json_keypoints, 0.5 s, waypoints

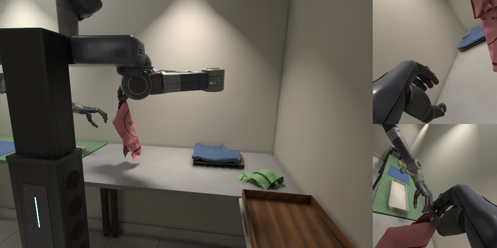R 386 -12 1152, 18 46 -87, 32 81 49, 0, tips 16 48 121, 21 60 125, 4 57 124, -12 54 122, -27 56 109. L 510 197 992, 25 -40 -88, -47 75 -47, 41, tips 15 -19 124, 21 -75 126, 4 -75 125, -13 -75 122, -28 -77 110. Base. Camera -645 -504 1259, 97 14 -21, 15 -99 2
{"right": {"points": [364.2, -66.9, 1256.7, 382.8, -19.7, 1147.4, 389.3, -3.6, 1157.3], "thumb": [16.3, 47.5, 120.6], "index": [21.2, 60.4, 125.1], "middle": [4.2, 57.4, 124.0], "ring": [-12.4, 54.2, 121.8], "little": [-27.1, 55.8, 109.4]}, "left": {"points": [479.1, 244.9, 1097.8, 495.1, 220.1, 977.6, 523.9, 174.5, 1006.3], "thumb": [14.9, -18.8, 124.2], "index": [20.9, -74.9, 125.7], "middle": [4.2, -75.0, 125.0], "ring": [-12.9, -75.1, 121.7], "little": [-27.6, -77.0, 109.6]}, "base": [0.0, 0.0, 0.000]}

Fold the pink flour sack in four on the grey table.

{"right": {"points": [361.3, -67.3, 1257.5, 380.2, -20.1, 1148.3, 386.7, -4.0, 1158.2], "thumb": [19.5, 71.8, 106.5], "index": [19.6, 41.1, 117.4], "middle": [4.5, 49.8, 120.5], "ring": [-12.4, 54.5, 121.8], "little": [-27.0, 55.8, 109.4]}, "left": {"points": [476.7, 244.8, 1099.1, 492.9, 220.2, 978.8, 521.8, 174.4, 1007.7], "thumb": [15.1, -18.9, 124.2], "index": [20.9, -74.3, 125.7], "middle": [4.3, -74.2, 124.8], "ring": [-12.9, -74.4, 121.7], "little": [-27.6, -77.2, 109.6]}, "base": [-75.6, 0.0, 0.000]}
